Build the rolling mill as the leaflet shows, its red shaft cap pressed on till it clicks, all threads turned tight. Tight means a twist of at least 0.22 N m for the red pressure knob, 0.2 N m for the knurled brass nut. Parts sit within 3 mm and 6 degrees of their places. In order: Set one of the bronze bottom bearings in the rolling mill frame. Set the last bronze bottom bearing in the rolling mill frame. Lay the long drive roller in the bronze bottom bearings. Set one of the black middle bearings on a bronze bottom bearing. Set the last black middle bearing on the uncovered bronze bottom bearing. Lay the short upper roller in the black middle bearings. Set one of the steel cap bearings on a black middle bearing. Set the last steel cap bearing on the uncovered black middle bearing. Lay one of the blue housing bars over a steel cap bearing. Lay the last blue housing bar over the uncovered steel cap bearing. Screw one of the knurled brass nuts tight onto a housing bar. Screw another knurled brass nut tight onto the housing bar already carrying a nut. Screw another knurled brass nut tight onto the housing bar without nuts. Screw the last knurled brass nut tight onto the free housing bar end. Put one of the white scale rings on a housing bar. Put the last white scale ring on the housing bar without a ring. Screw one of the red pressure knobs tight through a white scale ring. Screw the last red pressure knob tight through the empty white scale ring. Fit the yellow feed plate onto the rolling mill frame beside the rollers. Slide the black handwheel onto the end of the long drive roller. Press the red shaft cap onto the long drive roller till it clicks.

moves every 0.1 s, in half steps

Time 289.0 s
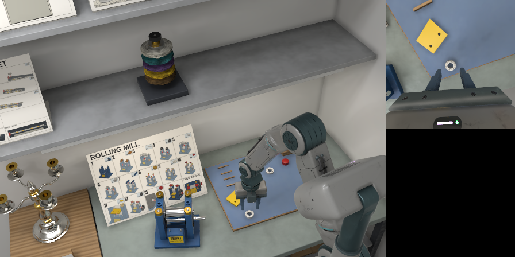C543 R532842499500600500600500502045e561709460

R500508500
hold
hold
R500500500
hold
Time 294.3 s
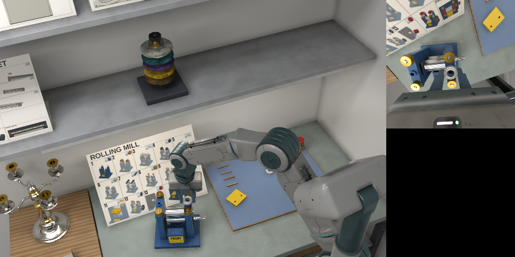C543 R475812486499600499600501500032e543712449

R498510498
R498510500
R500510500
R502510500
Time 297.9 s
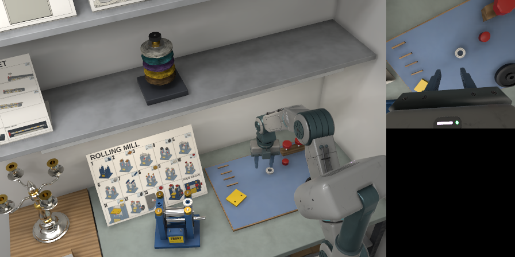C543 R552836547499600500600501501047e575723481

R546528546500498500500
R524526523
R507522507
R502514500
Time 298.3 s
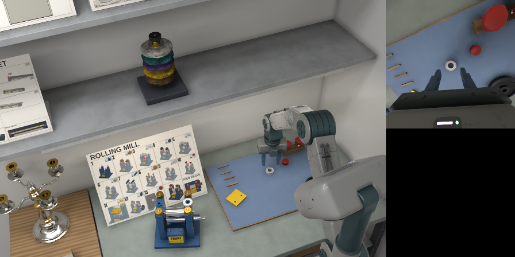C543 R558841553499600500600501502047e578729487

R500506500
hold
hold
R500500500
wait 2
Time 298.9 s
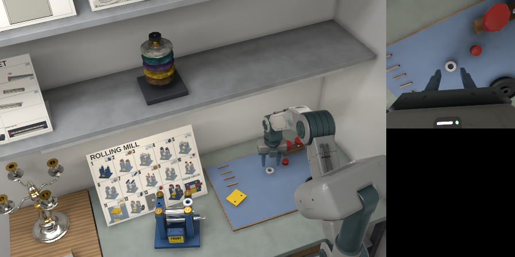C543 R558842553499600500600501502047e577729487

R500510500
R500522500
R500538500
R500546502502500500500
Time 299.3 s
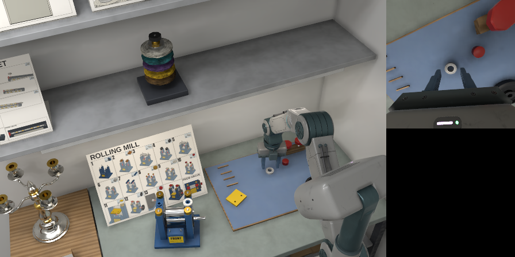C543 R558848553499600500600501502047e577732488

R500542500
R500528500
R500514500
hold
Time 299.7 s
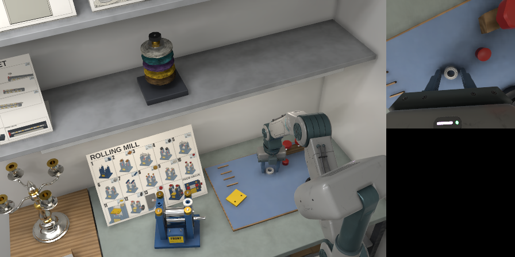C543 R558853554499600501600501502047e576735491

hold
R502500500
hold
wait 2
R498500500500500500460
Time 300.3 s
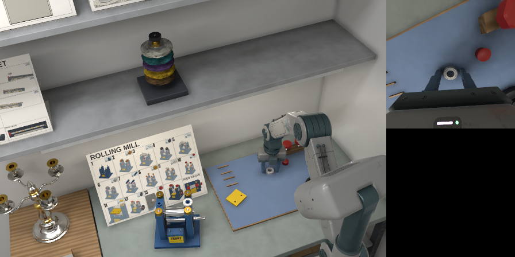C543 R558853554499600501600501502047e576735491

R500500500500500500460
R500500500500500500460
hold
hold
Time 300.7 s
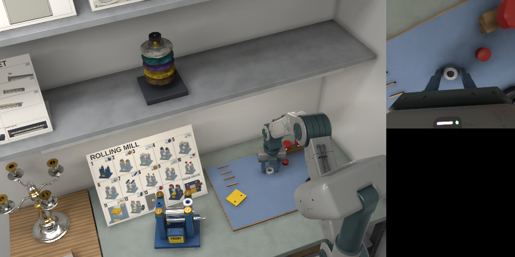C543 R558853554499600501600501502047e576735491

hold
R500500500500500500490
R500500500500500500490
R500496500500500500490
R500482500
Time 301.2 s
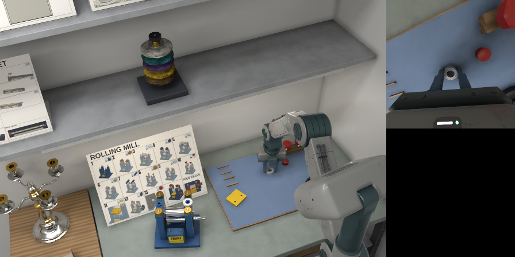C543 R558853554499600501600501502032e576735491

R498462498
R489434492
R475412485
R451404472498498500500
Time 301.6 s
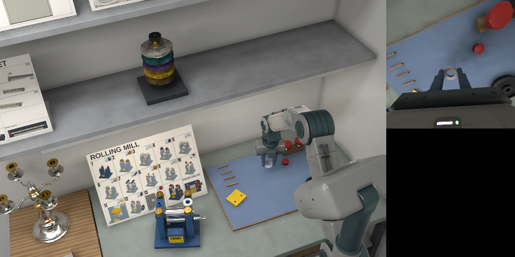C543 R555839552499600501600501502032e576728485

R431408458498496500500
R411416447498494500500
R402424441500494500500
R396432438500492500500
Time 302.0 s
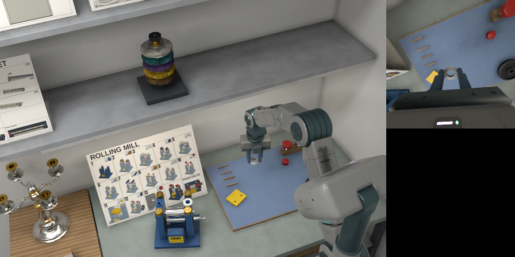C543 R540824542499600501600501506032e570718474

R397440436500492500500
R393446434498494500500
R389454433498494500500
R385462432500492500500
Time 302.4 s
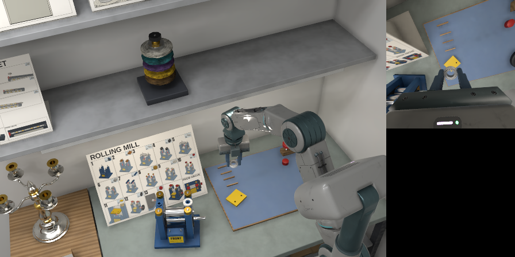C543 R515812527499600500599501511032e562712465

R385470432500492500500
R386476430500494500500
R384484430500494500500
R382492429500492500500
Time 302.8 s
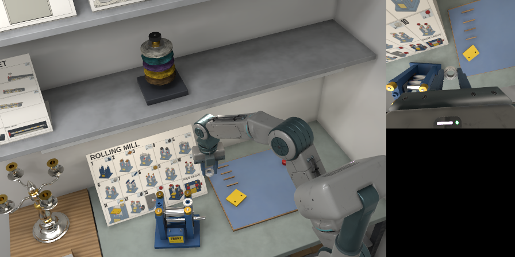C543 R492807513499600500599500516032e553712459

R382498429500492500500
R382500429500492500500
R382500427500492500500
R382500429500492502500
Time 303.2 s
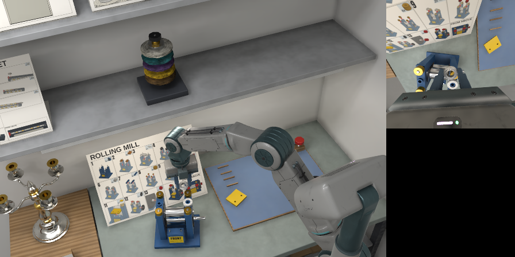C543 R468807498500600500598500522032e540718455

R387500432500494502500e437542489
R404502442500494500500
R424504454500494500500
R453512470
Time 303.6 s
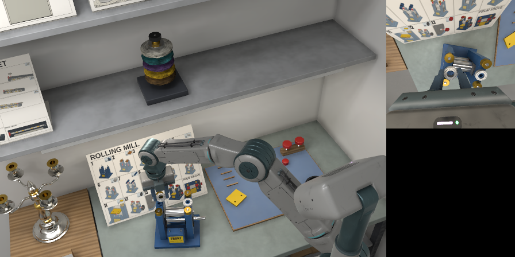C543 R450808487500600500597500526032e528726453

R480520488
R496516497
R500508500
R500502500
